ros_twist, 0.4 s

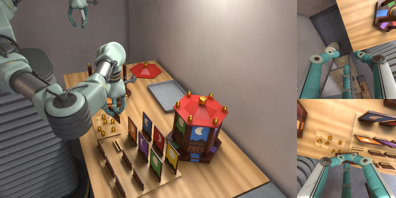R 345 -380 140, 0 0 -100, -41 -91 0, 0, tips 0 -7 146, 6 2 146, -9 6 146. L 450 220 283, 0 0 -100, 0 -100 0, 43, tips 0 30 147, 25 -15 147, -25 -15 147. Base. Camera 60 -1008 713, 46 66 -60, 83 -55 4

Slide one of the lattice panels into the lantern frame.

right_twist: {linear: {x: 0.091, y: 0.236, z: 0.146}, angular: {x: -0.02, y: 0.02, z: 0.66}}
right_gripper: {position: 0.005}
right_thumb: {thumb_x: 0.000, thumb_y: -0.007, thumb_z: 0.005}
right_index: {index_x: 0.010, index_y: 0.005, index_z: 0.010}
right_middle: {middle_x: -0.007, middle_y: 0.007, middle_z: 0.007}
left_twist: {linear: {x: 0.001, y: 0.001, z: -0.001}, angular: {x: 0.00, y: 0.00, z: 0.00}}
left_gripper: {position: 0.044}
left_thumb: {thumb_x: 0.000, thumb_y: 0.000, thumb_z: 0.000}
left_index: {index_x: 0.000, index_y: 0.000, index_z: 0.000}
left_middle: {middle_x: 0.000, middle_y: 0.000, middle_z: 0.000}
cmd_vel: {linear: {x: 0.000, y: 0.000}, angular: {z: 0.000}}
